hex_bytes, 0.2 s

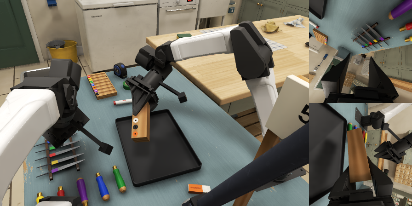R -36 434 516, -61 46 -65, -26 -88 -39, 38. L -218 439 428, -40 76 51, -59 22 -78, 55. Camera 568, 2 60 80, 100 -3 0

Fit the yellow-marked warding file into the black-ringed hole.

800800800800800800A1279D87A8806C68326D059E
